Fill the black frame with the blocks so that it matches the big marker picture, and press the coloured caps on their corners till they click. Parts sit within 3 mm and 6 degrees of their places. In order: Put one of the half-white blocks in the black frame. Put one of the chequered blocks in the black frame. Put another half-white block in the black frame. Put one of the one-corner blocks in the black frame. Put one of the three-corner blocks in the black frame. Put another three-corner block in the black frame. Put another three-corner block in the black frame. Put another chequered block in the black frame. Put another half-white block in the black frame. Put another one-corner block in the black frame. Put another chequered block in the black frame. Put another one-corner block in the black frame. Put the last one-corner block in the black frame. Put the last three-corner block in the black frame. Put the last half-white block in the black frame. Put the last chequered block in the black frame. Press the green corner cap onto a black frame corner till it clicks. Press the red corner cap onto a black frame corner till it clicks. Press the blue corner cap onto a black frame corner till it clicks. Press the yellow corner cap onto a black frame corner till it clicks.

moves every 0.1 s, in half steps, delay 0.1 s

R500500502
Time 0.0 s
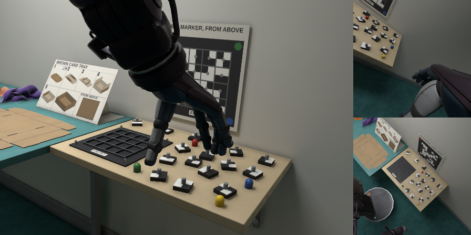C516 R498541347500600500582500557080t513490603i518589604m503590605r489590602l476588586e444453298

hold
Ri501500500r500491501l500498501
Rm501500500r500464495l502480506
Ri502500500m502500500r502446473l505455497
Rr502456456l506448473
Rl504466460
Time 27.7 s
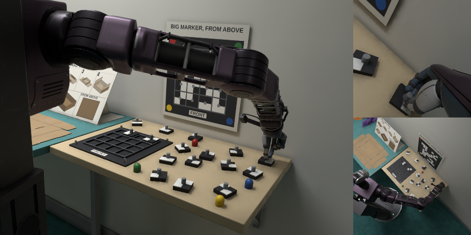C516 R574595477500600500556500583010t512528605i520552606m505550605r492533556l482533550e529521407

Rt500506500i500494500m500495500
Rt500502500i500498500m500499500
Rt501506497i499497498m499498498r500500499l500500499
R494488499500498500500t501507497m499497498r500500497l500500498
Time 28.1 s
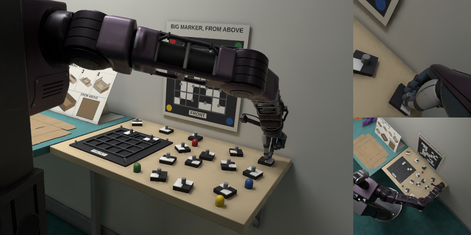C516 R574595477500600500556500583006t512529606i520548606m506548606r492533556l482533550e529521407

R492468500502494500500t501510497i499495498m500495498
R476450504502484500500t501508498l501500498
R448442510504470501500t501507499m500496499r500500498l501500498
R422448514504462501500i499495499
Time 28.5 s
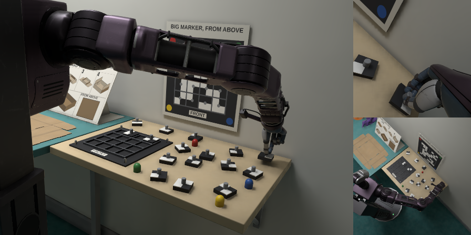C516 R572590478500600500551500586005t512530605i520548606m506547605r492533553l482533548e530519404

R407462516504460501500
R399480518503458503500t501508498r499501499l500501499
R396492519503458505500t501509497i499495498
R396498519503458505500r500501499l500501499
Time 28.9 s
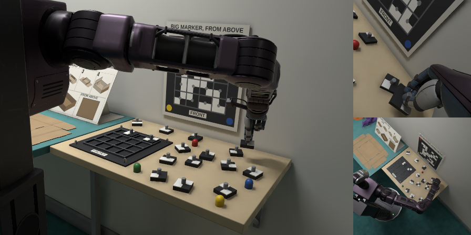C516 R555582481499600503525497597005t512530605i520548606m505547606r492534552l483533547e530515398

R396500519503458505500r500501499l500500499
R396500519503458505500m500496498l500500499
R394500519503458505500
R396500519503460505500
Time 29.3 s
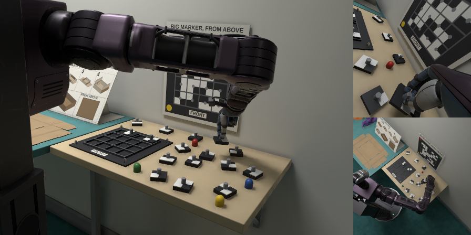C516 R534582485495600504496496600004t512530605i520548606m505547606r492535550l482534546e530515398

R398500520503460505500e502508525
R398500522501458504500e501506535
R396498521501458504500e500510541
R398500520501460504500e498518541
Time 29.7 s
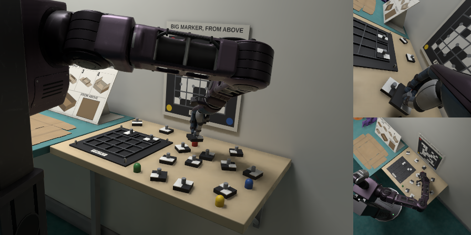C516 R513582489492600504467493594004t512530605i520548606m505547606r492535550l482534545e530517404

R397500517501460504500
R397500517501460504500
R398498520500458506500
R400506520500460506500
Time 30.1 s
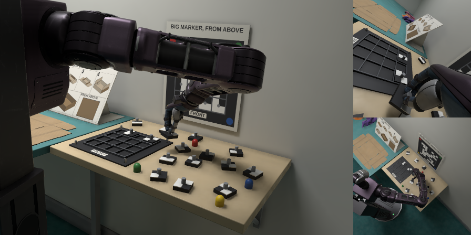C516 R492582492488599502442492581004t512530605i520548606m505547606r492535550l482534545e529521413

R404516519499460504500
R424524514499466504500
R457528508500478502500
R483524502501488502500
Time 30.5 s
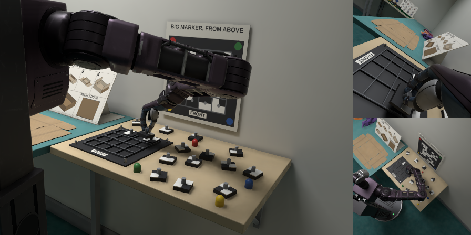C516 R473585496485599497422490562004t512530605i520548606m505547606r492535550l482534545e525527426

R494514499
hold
hold
hold
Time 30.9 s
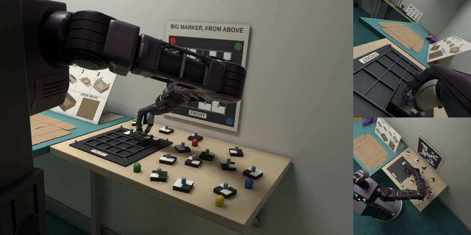C516 R471588496484599497419488557004t512530605i520548606m505547606r492535550l482534545e524530428

R502510499500504498500
R504518499500508498500
R508518500
R510512500503504497500
R504508501505502489500
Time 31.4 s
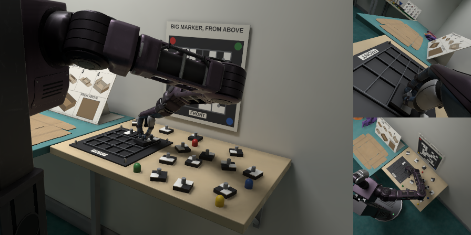C516 R472591496484599498421489560004t512530605i520548606m505547606r492535550l482534545e524531428

R494508499502500482500
R488506499503500478500t501508498m500497499r500500499e498486516
R486506497503500478500t501507498
R490504498503500486500r500500501
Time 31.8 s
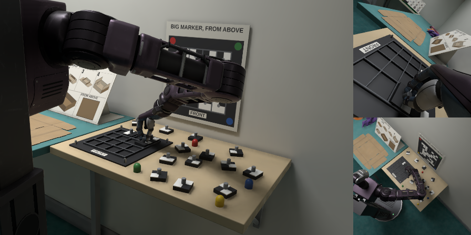C516 R472593497497600501420497561004t513530605i520548606m505547606r492535550l482534545e524528430

R494500499501500494500r500500501
R498500500l500500501
hold
hold
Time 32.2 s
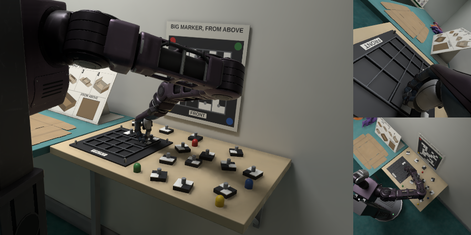C516 R472593496501600502420500561004t513530605i520548606m506547606r492535551l482534545e524528430

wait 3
R498502500
hold
hold
R498500500t500506498i499496499m500498499
R498498500t500502500i500499500m500499500
Rt500499500i500501500m500501500
R498494500t500497500i500503500m500503500
R502480499t500495500i500505500m500505500
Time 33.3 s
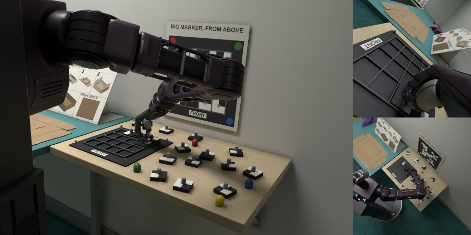C516 R472593496501600501420500560007t512529605i521549606m506547606r492535551l482534546e524528430

R512466495t500491499i499510499m500512499r500500502l500500501
R543464486t500494499i499507499m500509499r500499503
R573468479m500505500r500499504l500500501
R593482474498502500500i500501500l500500501
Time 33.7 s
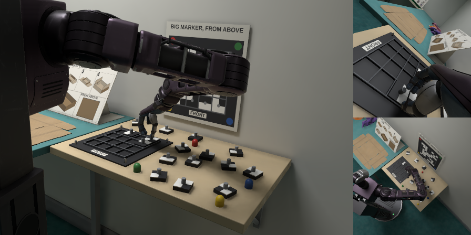C516 R478587495501600502420500561023t512522604i520557605m506558605r492534553l482534547e526525427

R600492471498502501500l500500501
R602498472l501499503
R602498472i500499500
R602498472500502500500
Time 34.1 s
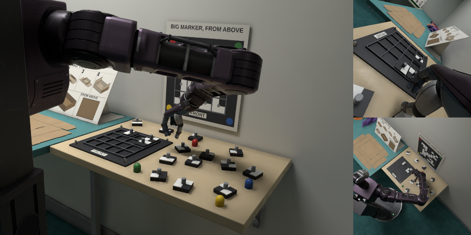C516 R499586489500600501421500561024t512521604i520558605m506557606r492534555l482533549e529522415

R602500472498502500500
R596504472498502500500
R586510476
R560518482
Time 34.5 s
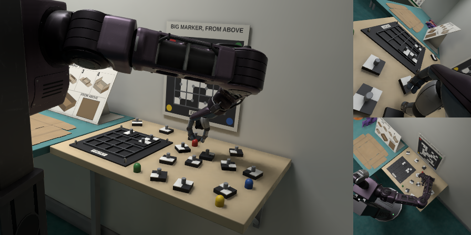C516 R519586483500600500422500562023t512521604i520557605m506557606r492534555l482533550e529520410

R531522491
hold
R500504500
hold
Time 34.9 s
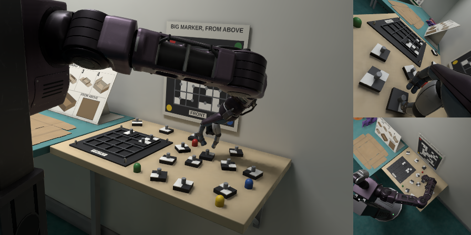C516 R526589481500600500422500562023t512521604i520557605m506557606r492534555l482533550e529522410

R498500500
R498502500m500499499e501496504
R498510501t501505500i500498500m500497499r500500499l500500499e500500508
R498518501t500503500i500497500m500497500r500500501l500499500e499502506
R496524499t500503500i500499500m500498500r499500500l500500499
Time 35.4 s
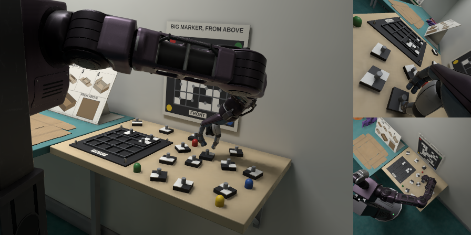C516 R526590481500600500422500562022t513522604i520556605m506556605r492534555l482533550e529521410

R498522500t500499500m500501500r500500501l500500501
R498514500t500504499i500499499m500498499r500500499l500501500
Rt500499500i500501500m499500500r501500500
Rt500503500i500499500m500498500r500500499l500500499
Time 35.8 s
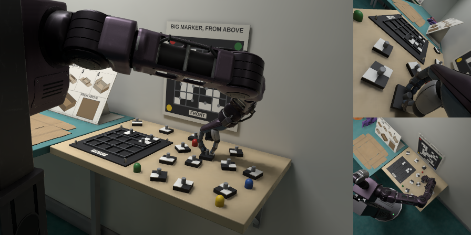C516 R526595481500600500422500562018t513524604i520555605m506555605r492534555l482533550e529523412

Rt500502501i500498501m500497501r500500501l500499500
Ri500497500m500496500
Rt500504500i500496500m500495500l500500501
Rt500505500i500495500m500495500
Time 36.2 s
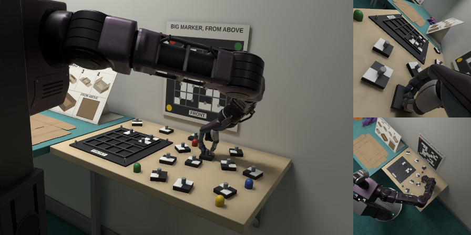C516 R526595481500600500422500562012t513527605i520553605m505551605r492534556l482532550e529523412

Rt500505500m500495500
Rt500499500i500495500m500500499
Ri500495500m500501500
hold
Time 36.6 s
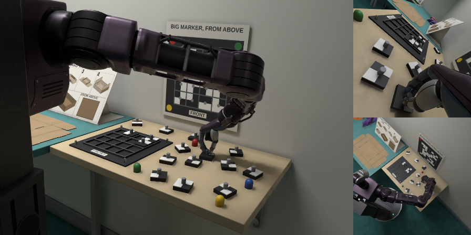C516 R526595481500600500422500562007t513528605i520548606m505549605r492534556l482533550e529523412

Rt500508498i500499499m500496499r500500499l501500499
Rt500509498r500500498l501500498
R498496501i499500499r500500497
R496480501500502500500t500505499i499498499l500500498
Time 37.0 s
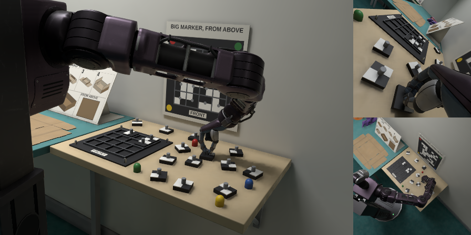C516 R526595481500600500422500562005t513530604i520547605m506549606r492534555l482533549e529523412

R490462506t500505499r500500498l500500498
R467446516504506501500r500500498
R439442530506508501500
R417454541505510503500
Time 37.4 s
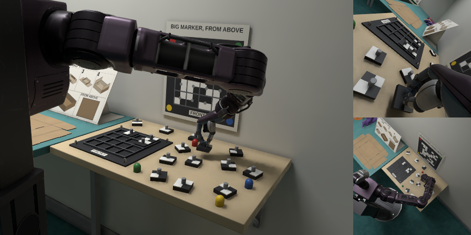C516 R521587484500600501424499565005t513530605i520547605m506549606r492534552l482533547e529520410

R407472549507510504500
R404488552507510504500
R402496552508510502500
R401498549508510502500i500499499r500501499l500501499
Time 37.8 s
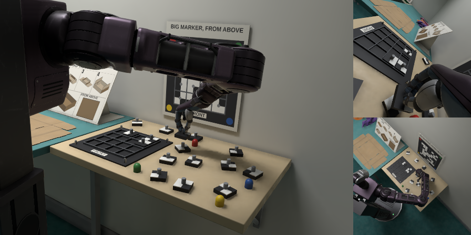C516 R503582494498600506429495570005t513530605i520547605m506549606r492533552l482533547e529520413

R399498551508510502500t500506498m499495498e488510555
R403498550507510504500t500507498i500498500e485510560
R403502550507510504500r500501499e482512562
R408512545508510502500m500495498l500500499
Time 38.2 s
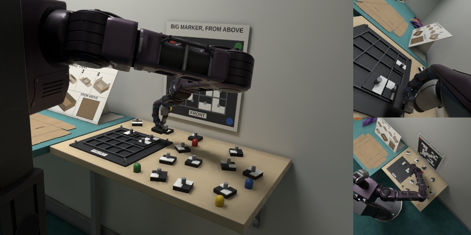C516 R483582505497599511434490574005t513530605i520547605m505549606r492534551l482534546e527523424

R417520541508510502500i499498499
R444528527506506501500
R472530514504504501500
R491518502
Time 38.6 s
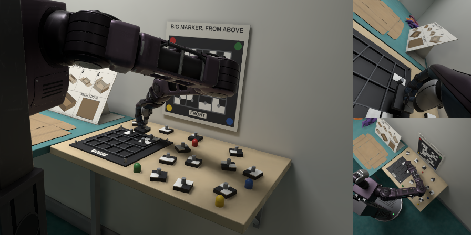C516 R469587513497599515438486577004t513530605i520547605m505549606r492535550l482534545e522528435

hold
hold
hold
hold
R497510495503498497500
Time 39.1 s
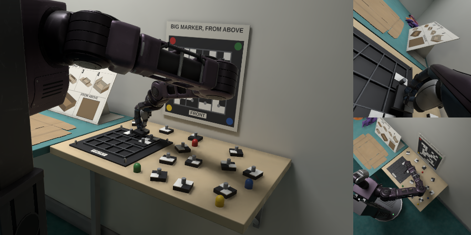C516 R468588513497599516438485577004t513530605i520547605m505549606r492535550l482534545e521530436

R496520491505496495500
R497520487
R501512488
R500508494492500498500
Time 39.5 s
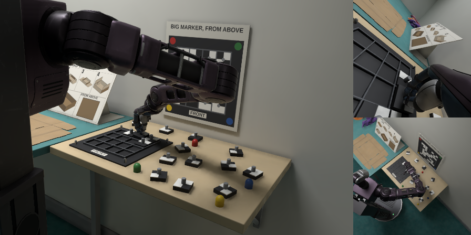C516 R468592511498598518437485576004t513530605i520547605m505549606r492535550l482534545e521532435

R497506503483500496500
R496506509476500496500
R495506511478500497500
R499504506486500497500
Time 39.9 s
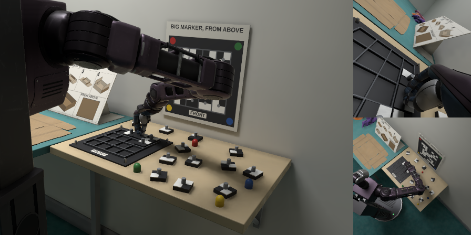C516 R468593512500600506436496577004t513531605i520547605m505549606r492535550l482534545e520531438

Rt499506498i500499500m500494497r500500499
R498500500
hold
Rt499505498m500496498
R498498500t500502500i500500499m500499500
Rt500499500i500501500m500501500
R498496500t500497500i500504500m500503500
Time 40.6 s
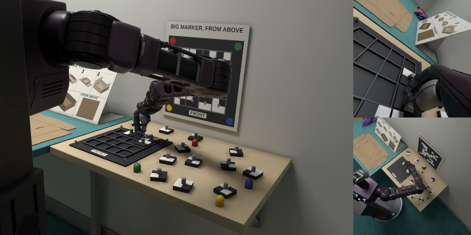C516 R468593512501600502436499577006t513530605i520547605m505549606r492535549l482534545e518530441

R498492500t500495500i500506501m500505500
R501478502500502500500t500491499i500510500m500509499r500499502l500500501
R507466512500508500500t500494500i500507500m500506500r500499504
R530464538500518500500
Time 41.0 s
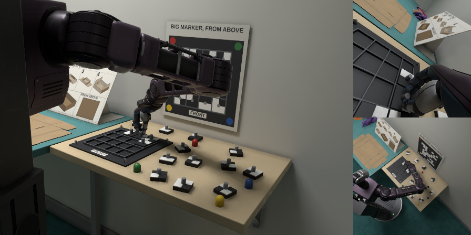C516 R469591513501600502437499578019t513524604i520555605m505556605r492534550l482534545e519529441

R552470565498526500500r500500504l500500501
R564480580498532501500m500499500r500500502l500500501
R568494583500532502500r500500502l500500501e478494538
R566502583500532500500l500500501
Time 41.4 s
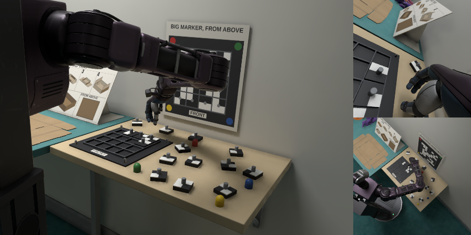C516 R479586526501600500453500588023t513521605i520557605m505557606r492534554l482534547e517527445

R562506575500530500500l500500501
R543516552500522500500l501499503
R522522526500514498500
R506516510
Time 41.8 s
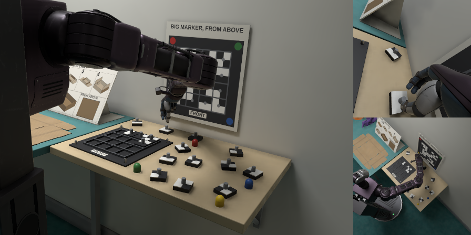C516 R490588539500600499470500595023t513521605i520557605m505557605r492534555l482533549e511528454

R500506502
hold
hold
R499510498t500502500m500499500
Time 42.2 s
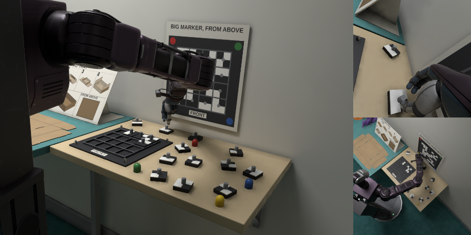C516 R491590540501600500471500596023t513521605i520557605m505557605r492534555l482533550e510529455

R499520498t500501500i500499500
R497526497t500506499i500498500m500497499r500500499l500500499
R497522497t500502500i500497500m500498500r499500500l500500501
R499514498500502500500t500505499i500499500m500497499l500500499
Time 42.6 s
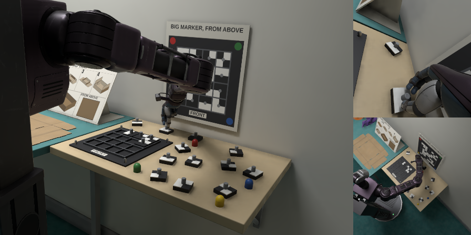C516 R491594540501600500471500596018t513524604i520556605m505555605r492534555l482533550e509531455

Rt500499500m500501500l500500501
Ri500499500m500500501
Rt500503500i500495500m500496500
Rm500495500
Rt500504500i500495500m500494500
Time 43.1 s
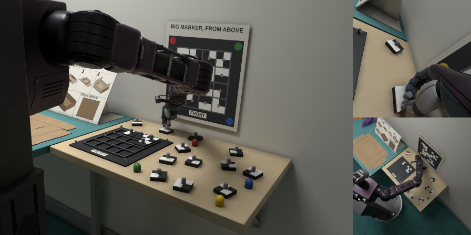C516 R491595540500600500472500596016t513525604i520554605m505554606r491534555l482533550e508532455

Rt500503500i500495500m500495500
Rt500503500i500495500m500495500
Rt500499500i500494500
Rt500504499i499499499m500498499l500500499
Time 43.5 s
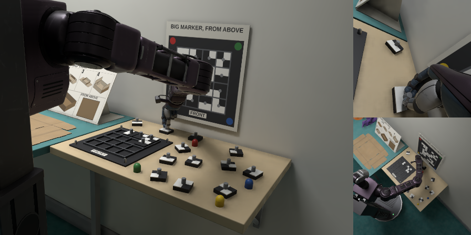C516 R491595540500600500472500596007t513529605i520548606m505548606r491534555l482533550e508532455

Rt500507498i499499499r500500497l500500498
R498496500500498500500t501508498l501500498
R496484499500494500500t501508498i499497499m500497499l501500498
R495468497502490499500i499495498m499495498r500500498l501500498
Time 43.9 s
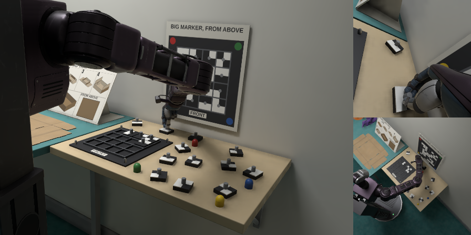C516 R491595540500600500472500596006t513529604i520548606m506547606r491534553l482533549e508532455

R490458489503478497500r500500498l500500498
R486456480501466496500
R478462474501460496500
R473470468501460496500t500506498i500497499m500497499r500501498l500501499
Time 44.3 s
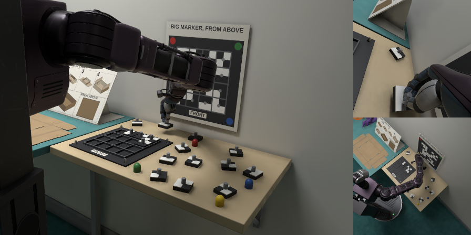C516 R490588538502600501458500591004t513530604i520547605m505546605r491534551l482533547e511529453

R469478466501458496500
R469484461503458497500e514490485
R467488459503458497500
R467490459503460497500
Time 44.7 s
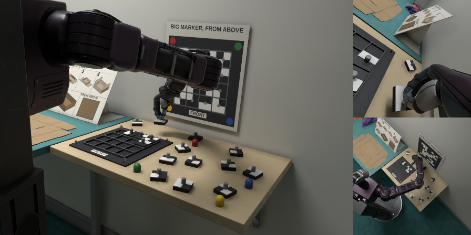C516 R484583531505600504433500574004t513530604i520547605m505547606r491535550l482534546e514527450

R467494461502460499500
R467498461502460499500
R467498459503458497500
R467498459503458497500
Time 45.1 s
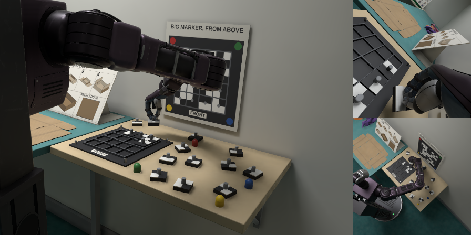C516 R478582523505600508415500552004t513530604i521547605m505547606r491535550l482534545e515527447

R467500459502460499500
R467500459502460499500
R467500459502458499500
R467500461504458499500
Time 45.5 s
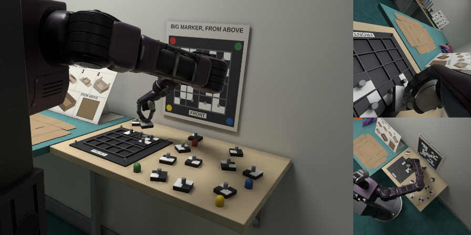C516 R471582515504599512403501525004t513530604i521547605m505547606r491535550l482534545e516529446

R467504461504460499500
R469508461504460499500e500500500
R472516464504460499500
R476522471504462501500
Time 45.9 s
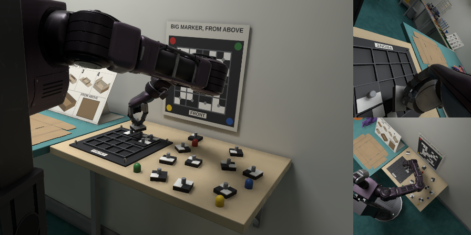C516 R465583507501599516400502495004t513530604i521547605m505547606r491535550l482534545e516530445

R484526482502472500500
R492520492500482500500
R497512495
R499504498500498500500
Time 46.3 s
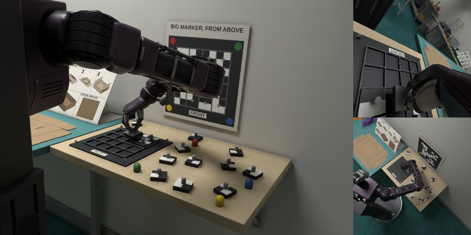C516 R462587503497598517403502474004t513530604i521547605m505547606r491535550l482534545e514532447

hold
hold
Rt499507498m500496498
hold
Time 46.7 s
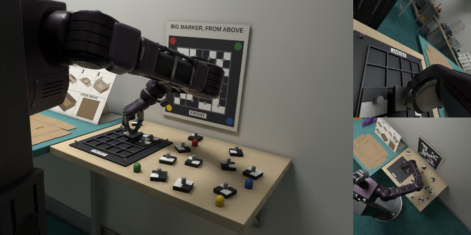C516 R462588503497598517404501473004t513530604i521547605m505547606r491535550l482534545e514532447

hold
R498496500
hold
R498498500
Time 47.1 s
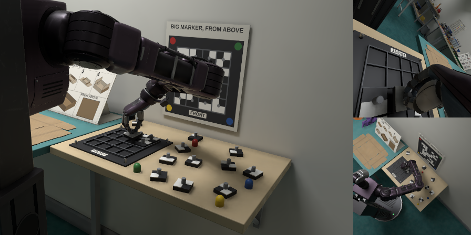C516 R462588503497598517404501474004t512530604i520547605m505547606r491535550l482534545e514532447

hold
hold
R499512498504492499500
R497522495506486500500
R499522489504488499500
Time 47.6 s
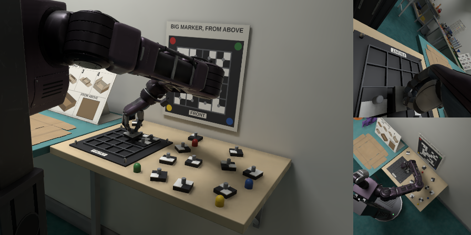C516 R462589503496598518404502472004t512530604i520547605m505547606r491535550l482534545e514533447

R501514488
R501508494492498498500
R497506503483500496500
R496506509477500494500
